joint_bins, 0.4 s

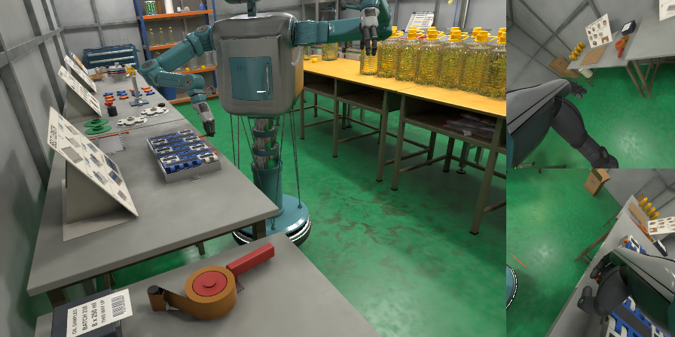R joints 66 43 -85 120 49 -65 35, 396 -103 884, -12 -13 -98, 69 70 -18, 10, tips 18 29 106, 18 65 107, 6 43 74. L joints 102 113 -61 124 91 -87 26, 304 500 1189, 0 0 -100, -97 -25 0, 96, tips 15 26 116, 21 -120 116, 4 -119 117. Torso joints 337. Base. Camera 1589 582 1365, -83 -35 -43, -35 93 -8

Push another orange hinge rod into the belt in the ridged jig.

131 136 131 116 141 138 109 27 128 128 128 128 128 128 128 128 128 128 128 128 128 128 128 128 255 128 128 128 128 128 128 128 128 128 128 128 128 128
